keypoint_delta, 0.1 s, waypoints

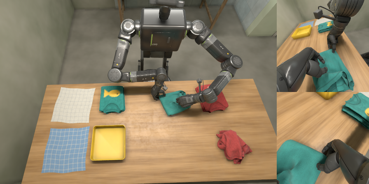R 163 1047 440, 53 83 -15, -82 46 -33, 28, tips 15 17 124, 15 76 126, 6 44 74, -10 40 66, -21 39 59. L 286 980 400, -11 93 35, 96 0 29, 5, tips 15 -32 124, 16 -62 125, 6 -43 74, -10 -40 66, -21 -39 60. Base. Camera 1074, -1 91 42, 100 1 0

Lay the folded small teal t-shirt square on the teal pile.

R502502500497502499504497502t500503500i500496500m500500499r500500499l500500500 L501499500495500498504500501t500501500i500500500m500500500r500500500l500500500 B500500500
